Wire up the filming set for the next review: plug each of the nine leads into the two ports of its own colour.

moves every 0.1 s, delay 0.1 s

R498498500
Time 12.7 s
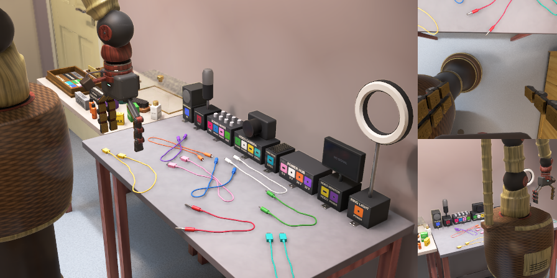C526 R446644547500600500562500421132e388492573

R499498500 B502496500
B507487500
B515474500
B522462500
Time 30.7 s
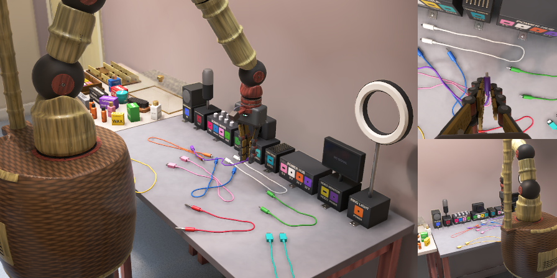C526 R531697627500600501576501434010e472545600

R543514467499507499500
R543514467500508499500
R543514467500508499500
R543514467500507499500
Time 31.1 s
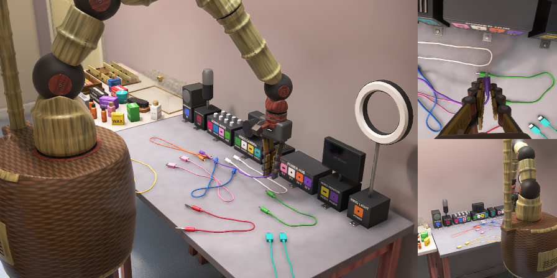C526 R551705612499600500568501426010e486557592

R543512467500507499500
R542508467499507499500
R541504468499506499500
R537501472499504498500
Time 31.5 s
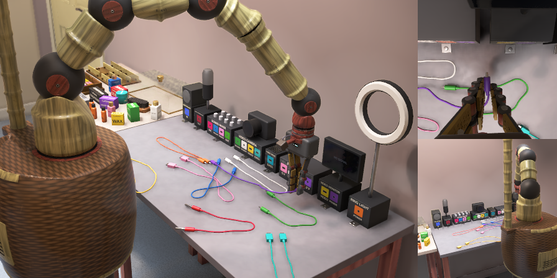C526 R569710599499600500560501420010e496568585

R532502478500502499500
R523503488500501499500
R515505496
R507504501
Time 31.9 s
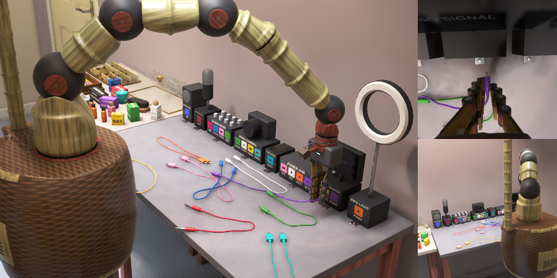C526 R582711592499600500558501418010e501575581

R503501503
R500499502
hold
hold
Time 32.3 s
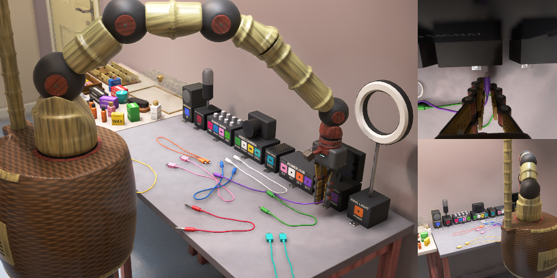C526 R583713592500600500558500418010e501577582

R499498500
hold
R498497502
hold
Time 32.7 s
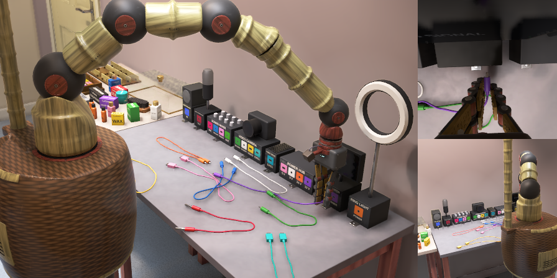C526 R583713592500600500558500418010e501577582

hold
hold
R500499503
R503499506
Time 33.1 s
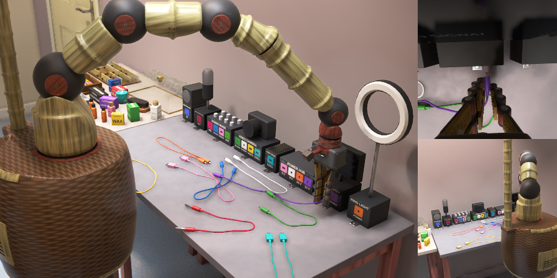C526 R583713593500600500558500418010e501577582

R504499508
R505498506
R504498504500499499500
R504496504
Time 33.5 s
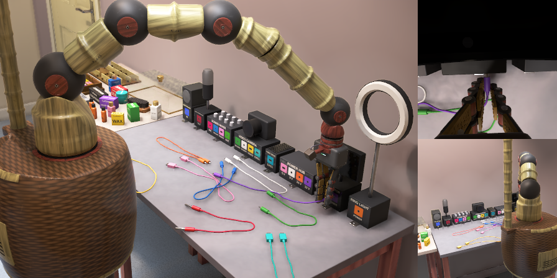C526 R586713595500600500558500418010e502579583

R503497504
R504496504501500499500
R505496504
R507495505501500498500
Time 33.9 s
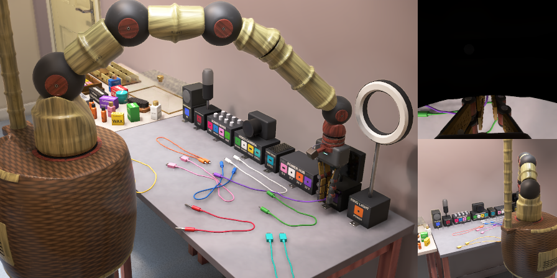C526 R587713596500600501558500419010e503580584

R506495505
hold
hold
R507495506
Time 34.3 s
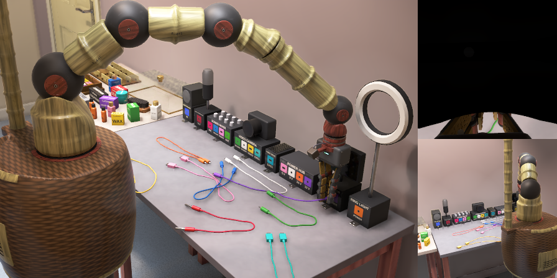C526 R587713597500600500558500419010e503581584

R510495507
R512494509502500497500
R513493510502500496500
R512492509
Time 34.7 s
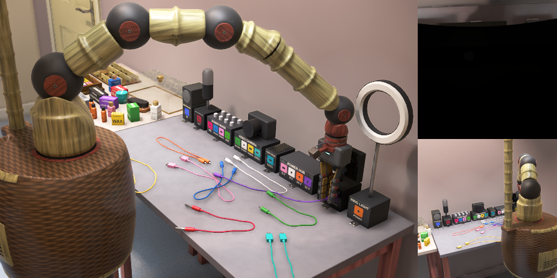C526 R588713597500600500558501419011e504582584

R511491508
R507492506
R504494503501500497500
R499495500500500498500
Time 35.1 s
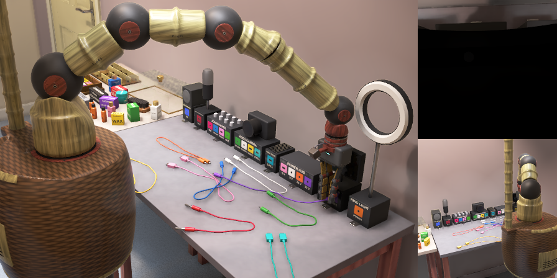C526 R588713597500600500558500418011e504582585

R496496498500500500500
R495496498
hold
hold
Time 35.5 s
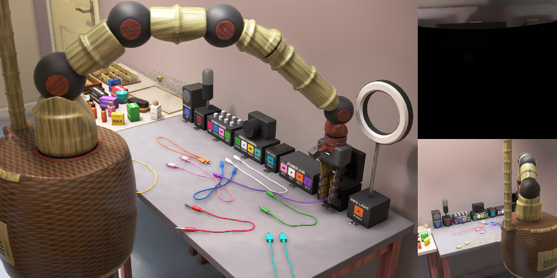C526 R588713597500600500558500418011e503581584

R496497500500500500510
R497497500500500500509
hold
R497497500
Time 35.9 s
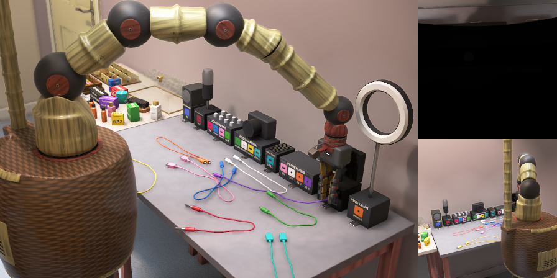C526 R588713597501600500558500418011e503580584

hold
hold
hold
hold
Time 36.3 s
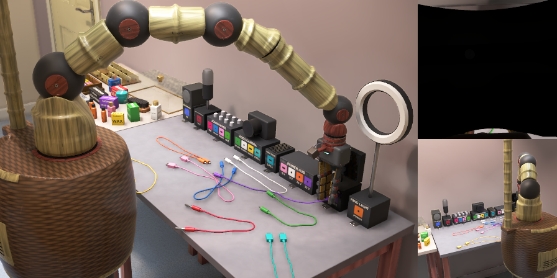C526 R588713597500600500558500418020e503581584

hold
R499498500
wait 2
R495492498
R491484496
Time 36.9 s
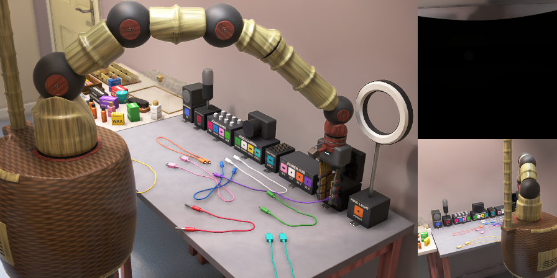C526 R588713597500600500558500418020e503581584

R486474493500499500500
R481470494500497500530
R476476502500491500500
R471486513500484500500
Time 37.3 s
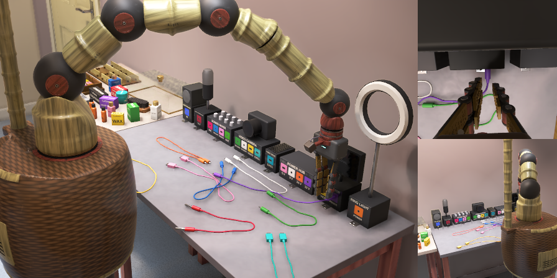C526 R584705595501600500559500419020e499571583

R463496525499475501500
R457498532499469501500
R452498536500466501500
R451497536501466500500
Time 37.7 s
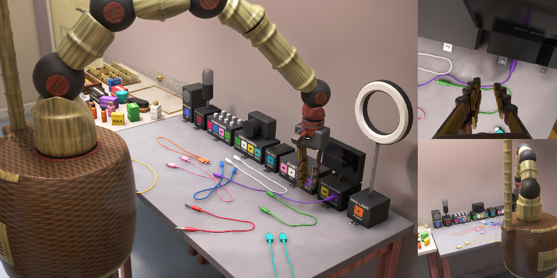C526 R567703605501600500584499446033e490560589

R450497535501466500500
R450498535500465501500
R451499536500465501500
R451499536500465501500
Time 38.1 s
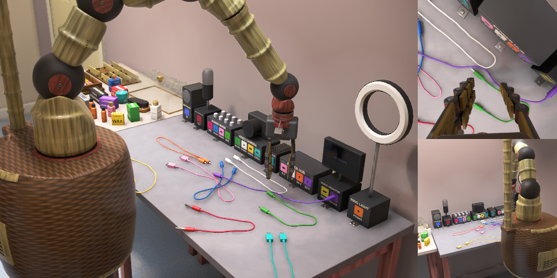C526 R548702619501600500600499492050e481552597

R451499536500465501500
R451498536501465501500
R451498536501466501500
R451498535501466501500
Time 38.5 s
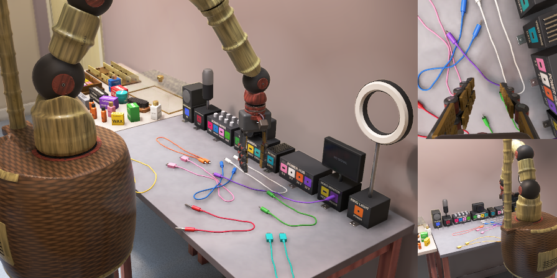C526 R528702633501600500592499539050e471547606

R454498533500468501500
R459499529500471501500
R470499522501478501500
R481499513501486501500
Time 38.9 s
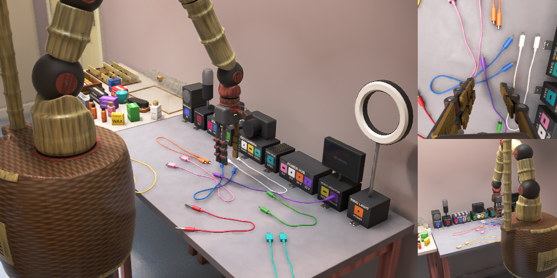C526 R510702646501600499567500574050e463545613

R492498505501494501500
R497498500
R500498499
hold
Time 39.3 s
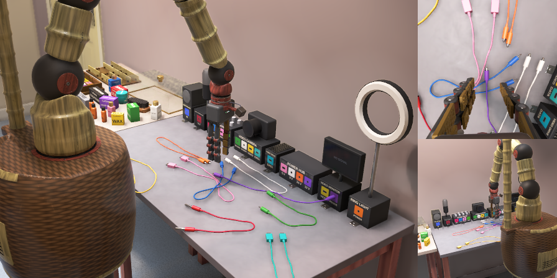C526 R507702648500600500560500580050e462544614

hold
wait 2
R500499498
hold
hold
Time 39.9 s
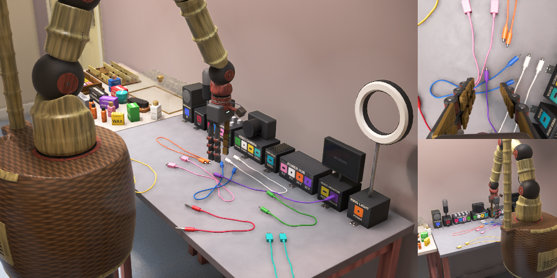C526 R507702648500600500561500580050e462544614

R500498498
hold
hold
R497499506500501500471
R495499514500502500500
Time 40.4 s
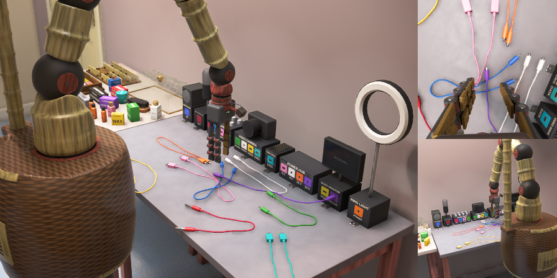C526 R507702648500600500561500579050e462544614

R491498526500503500500
R489499534500504499500
R489506532500504499500
R492516522500503500500
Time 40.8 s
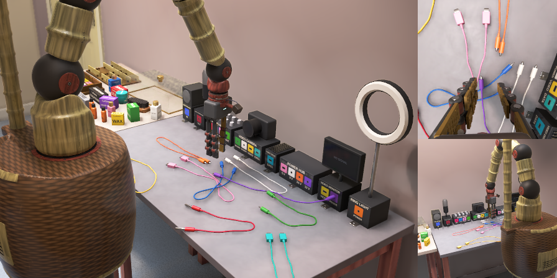C526 R504703659500600500564500577031e459546621

R496530509
R499538502
R499536498
R500525498
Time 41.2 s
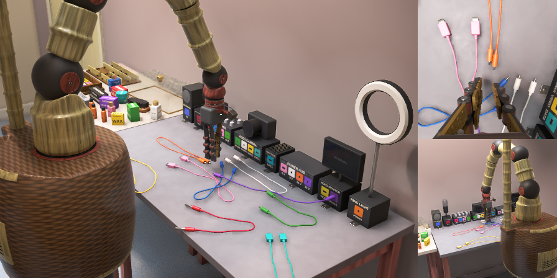C526 R502715663500600499566501575021e463557627

R500513498
R499506498
R498501497
R496500494
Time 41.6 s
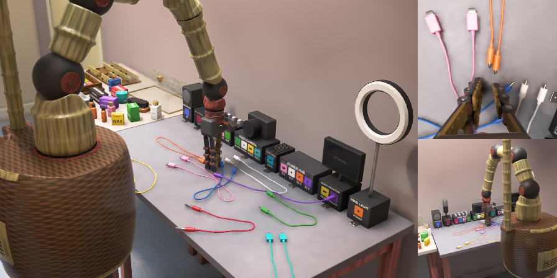C526 R502721663500600500566500575021e464560628

R492499490
R489498486
R488498485
R490498486
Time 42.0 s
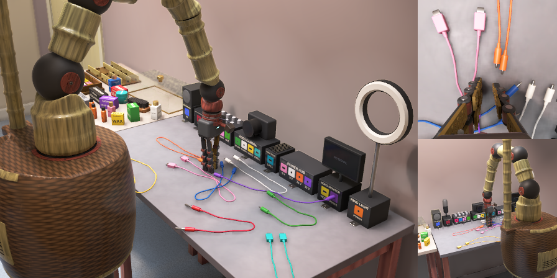C526 R499721659500600500566500575021e463558626

R495499489
R501499490
R507499490
R512499488
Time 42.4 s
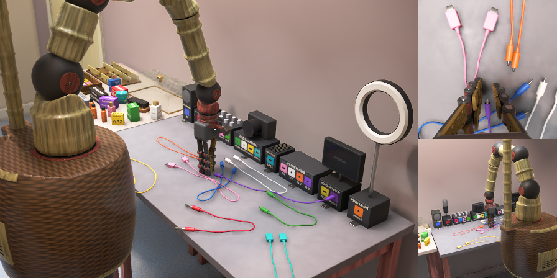C526 R497721656500600500566500575021e463557625

R515499486
R516498484
R515498485
R514498487
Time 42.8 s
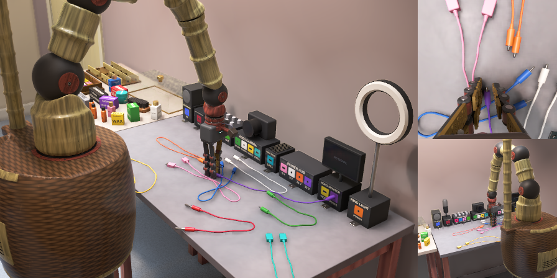C526 R504721650500600500566500575021e468558620

R511499490
R507499493
hold
hold
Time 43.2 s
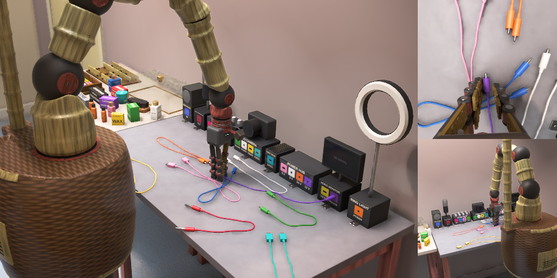C526 R508721647500600500566500575021e470558618

hold
R499499499
R499500499
R499501499501500500479
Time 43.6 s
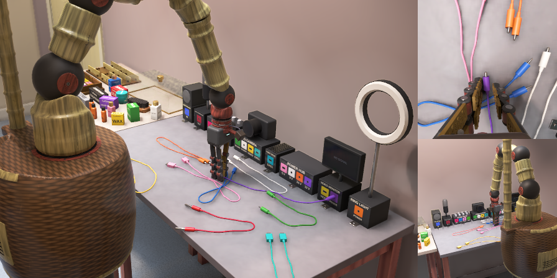C526 R508721647500600500566500575021e469558619

hold
hold
hold
hold
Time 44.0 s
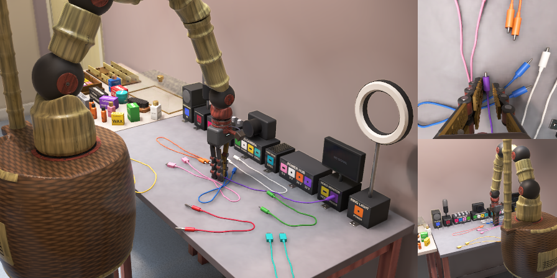C526 R508722647500600501566499575014e470558618

hold
hold
R499499498
Re498507500
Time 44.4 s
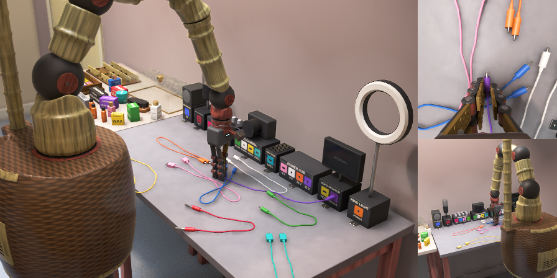C526 R508722647500600501566499575011e470558618

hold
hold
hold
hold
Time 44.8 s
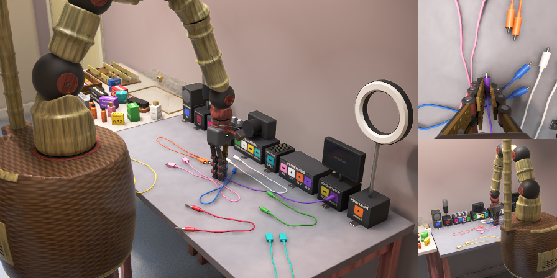C526 R508722647500600501566500575011e469559618

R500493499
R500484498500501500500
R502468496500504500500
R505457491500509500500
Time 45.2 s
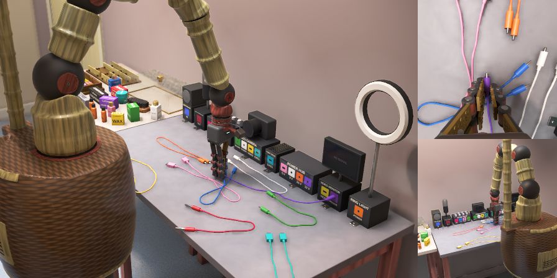C526 R508716646500600500567500574011e467554616

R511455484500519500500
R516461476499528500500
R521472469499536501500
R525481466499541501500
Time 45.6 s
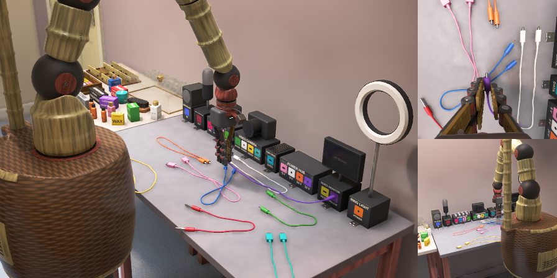C526 R514701638500600500588499547012e464544607

R529490466500544500500
R532496468499544499500
R536500471499543499500
R540504475499543500500
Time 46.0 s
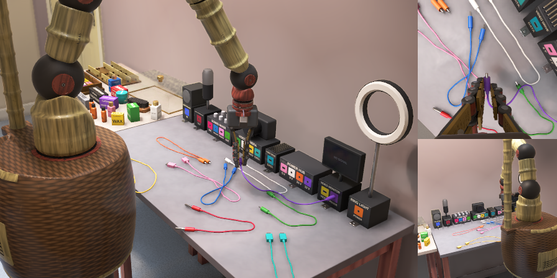C526 R527699625500600500599500488011e470545600

R546509479500544500500
R549514481500543499500
R553517483499539499500
R554518486499533499500
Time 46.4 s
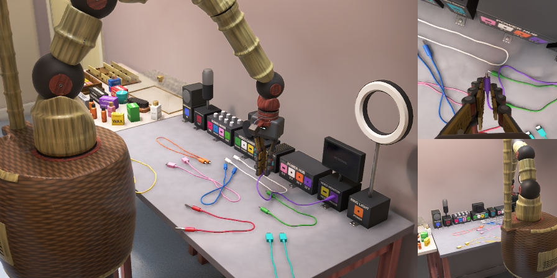C526 R547705618499600500576501435011e483555596

R549516490499523498500
R541514493500514498500
R528510498500506498500
R517507501
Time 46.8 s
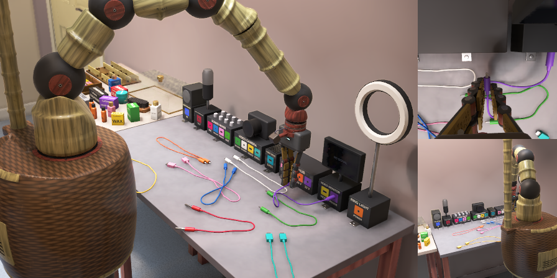C526 R564711615499600500558501419011e493567594

R508504503500500499500
R503501503
R500500502
hold
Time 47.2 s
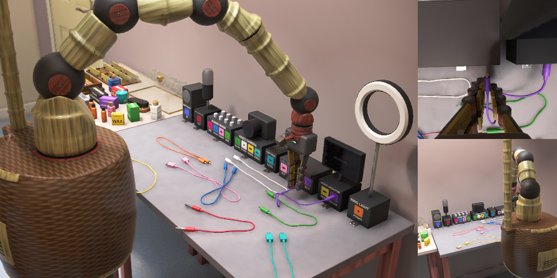C526 R567713616500600500558500419011e494570595

hold
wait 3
R498498501
hold
R498497501
